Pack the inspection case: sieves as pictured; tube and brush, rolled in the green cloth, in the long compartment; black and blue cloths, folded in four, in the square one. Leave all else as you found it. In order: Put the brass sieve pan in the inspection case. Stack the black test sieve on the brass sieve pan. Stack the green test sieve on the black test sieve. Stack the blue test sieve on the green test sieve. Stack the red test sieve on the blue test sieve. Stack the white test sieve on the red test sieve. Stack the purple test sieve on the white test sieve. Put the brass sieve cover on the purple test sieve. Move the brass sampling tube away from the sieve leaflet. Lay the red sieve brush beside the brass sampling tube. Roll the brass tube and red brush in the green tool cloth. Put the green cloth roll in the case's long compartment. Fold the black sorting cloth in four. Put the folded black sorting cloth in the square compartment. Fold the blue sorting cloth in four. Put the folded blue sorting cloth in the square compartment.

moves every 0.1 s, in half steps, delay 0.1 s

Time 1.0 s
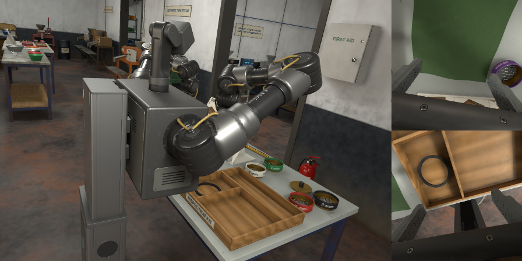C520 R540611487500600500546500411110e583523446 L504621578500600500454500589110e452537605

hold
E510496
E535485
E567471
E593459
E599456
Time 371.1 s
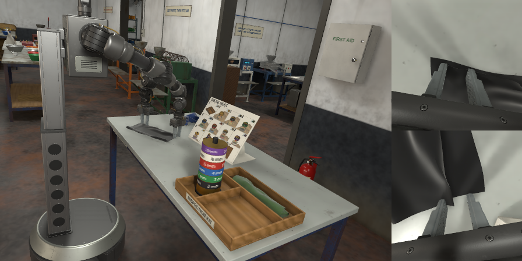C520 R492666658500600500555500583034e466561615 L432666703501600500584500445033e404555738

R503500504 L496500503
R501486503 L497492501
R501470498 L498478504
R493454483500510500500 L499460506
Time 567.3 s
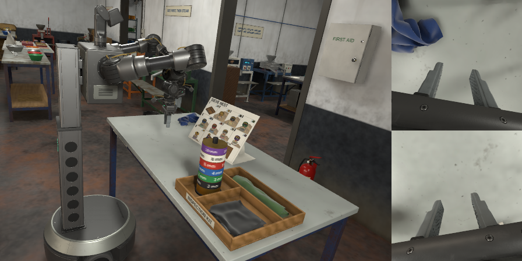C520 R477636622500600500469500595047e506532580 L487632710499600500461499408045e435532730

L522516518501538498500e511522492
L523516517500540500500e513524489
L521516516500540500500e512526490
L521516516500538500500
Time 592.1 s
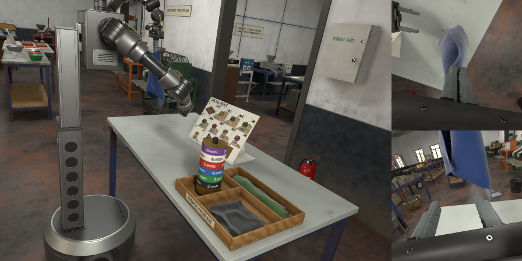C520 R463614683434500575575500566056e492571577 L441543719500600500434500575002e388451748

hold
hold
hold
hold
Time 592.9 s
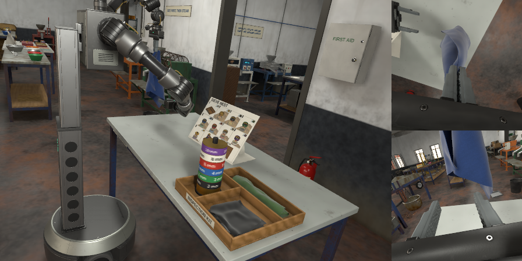C520 R463614683434500575575500566056e492571577 L441543719500600500434500575002e388451748

hold
hold
R496494507500498500496
R492488516500496500489
R484480526500492500500
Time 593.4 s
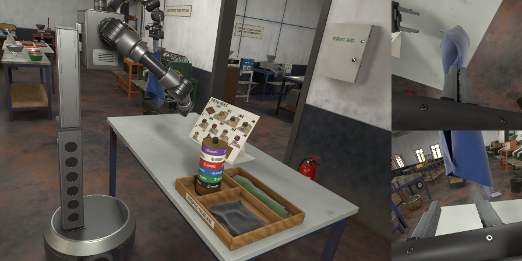C520 R463614683433500575575500567056e492571578 L441543719500600500434500575002e388452748

R480476533500490500493
R476472537500490500500
R475474539500490500497
R471476537500490500500
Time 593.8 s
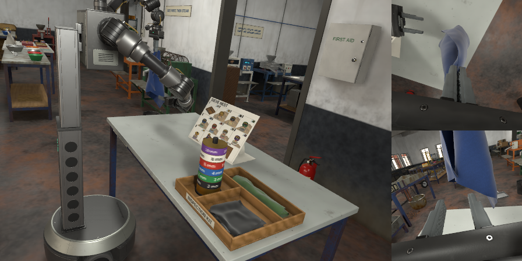C520 R459609690429500570570500571035e493568586 L441543719500600500434500575002e388451748

R466482534500490500500
R465488527500492500500
R467492523500492500500
R474496518
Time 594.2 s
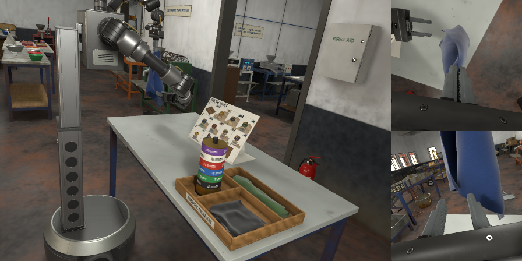C520 R453605696424500565565500576035e492568593 L441543719500600500434500575002e388451748

R479498514500496500500
R489500508
hold
hold
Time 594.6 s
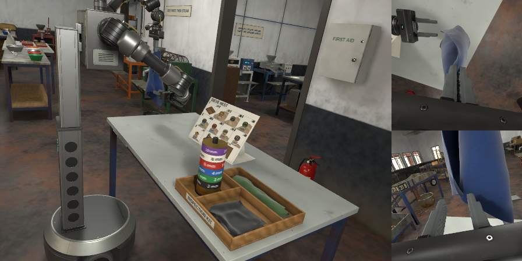C520 R449605699423500563563500577035e491568596 L441543719500600500434500575002e388451748

hold
hold
R492500507
R485500515500500500497
R480500521
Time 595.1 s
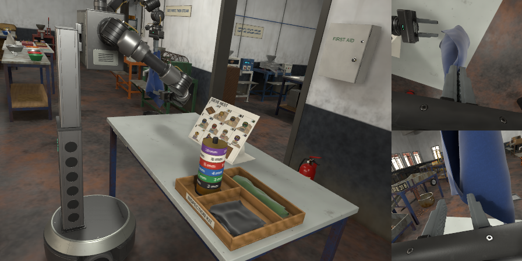C520 R448605700423500564564500577035e490568597 L441543719500600500434500575002e388451748

R480500521
R481500519500500500495
R484502517500500500494
R487502516
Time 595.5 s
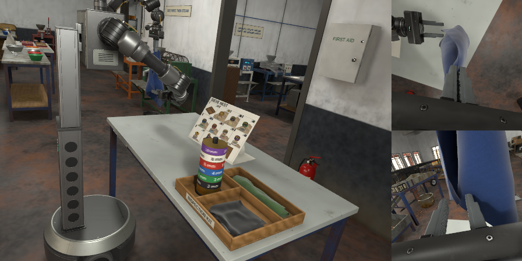C520 R445605704423500563563500577026e489569600 L441543719500600500434500575002e388451748

R489500512
R494500506
hold
hold
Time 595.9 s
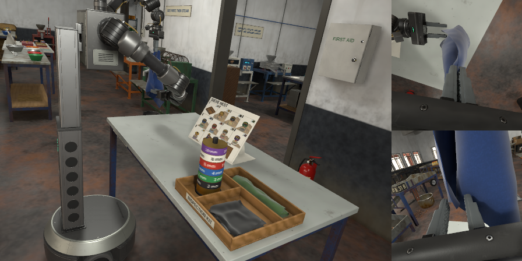C520 R443605706423500563563500577026e488569602 L441543719500600500434500575002e388451748

R498500499500500500492
hold
R500500500
hold
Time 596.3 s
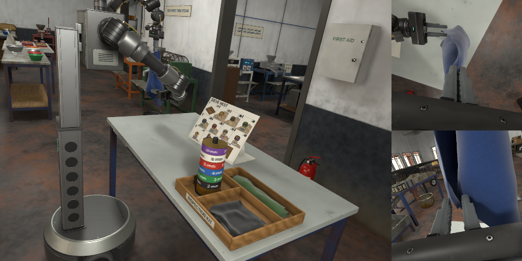C520 R443605706423500563563500577018e488570602 L441543719500600500434500575002e388451748

R500500500500500500492
hold
hold
hold
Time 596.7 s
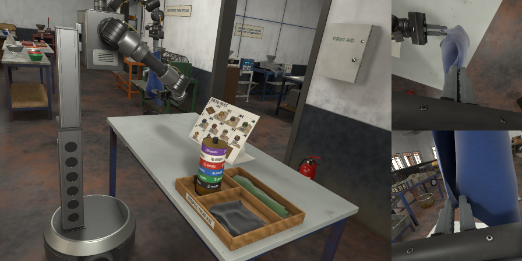C520 R443605706423500563563500577010e488570602 L441543719500600500434500575002e388451748

R500498500500500500495
R500500500500500500495
hold
hold
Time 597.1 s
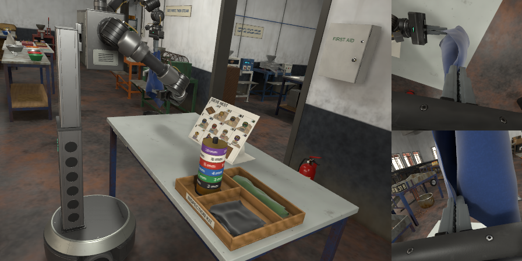C520 R443605706423500563563500577002e488570602 L441543719500600500434500575002e388451748

hold
hold
hold
hold
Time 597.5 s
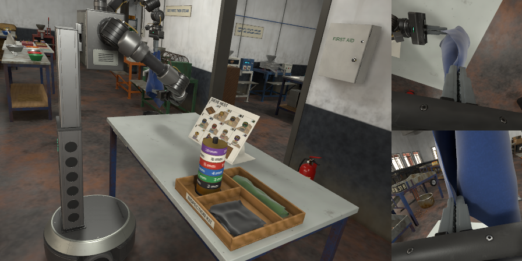C520 R443605706423500563563500577002e488570602 L441543719500600500434500575002e388451748

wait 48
R505494491496500495500e515482492 L497500496500498500500
R511490483493500492500e527468483 L497502494
R520484472490500485500 L494504490500496500500
R523484465486500484500 L491504486500496500500
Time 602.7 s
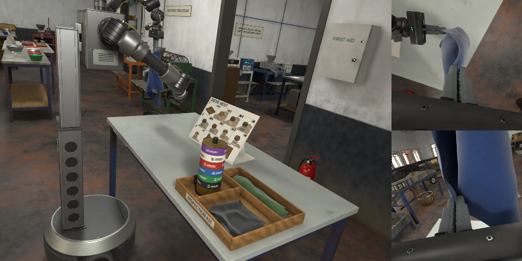C520 R444604704423503564564500577002e490567601 L441543719500600500433500574002e388451748

R529478459482500479500 L491504484500494500500
R528478456482500479500 L492504485500494500500
R530476457481500476500 L492506485500494500500
R529476459481500476500 L491506486500494500500
